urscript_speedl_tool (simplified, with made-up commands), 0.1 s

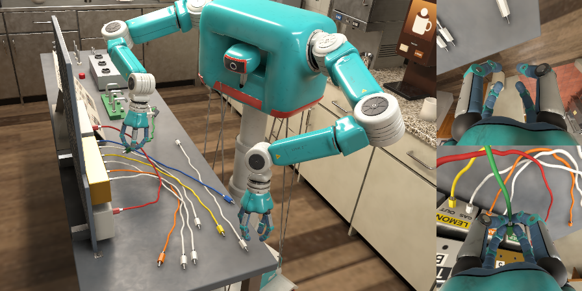R -239 718 1136, -14 97 -19, 16 -17 -97, 14, tips 0 -10 121, 13 0 122, 0 17 123, -14 0 123. L 145 750 786, 1 97 -24, 69 17 70, 37, tips 0 25 123, 25 0 123, 0 -25 123, -25 0 123. Base. Camera 881, 3 52 85, 100 -6 0

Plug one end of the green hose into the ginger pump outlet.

right: speedl(in_tool([0.015, 0.103, 0.083, 0.12, -0.11, 0.67]), a=5)
right: rq_move(255)
right: set_thumb([0.000, 0.000, 0.000])
right: set_index([0.000, 0.000, 0.000])
right: set_middle([0.000, 0.000, 0.000])
right: set_ring([0.000, 0.000, 0.000])
left: speedl(in_tool([0.000, 0.000, 0.000, 0.00, 0.00, 0.00]), a=5)
left: rq_move(179)
left: set_thumb([0.000, 0.000, 0.000])
left: set_index([0.000, 0.000, 0.000])
left: set_middle([0.000, 0.000, 0.000])
left: set_ring([0.000, 0.000, 0.000])
set_base([0.001, 0.001, -0.01])
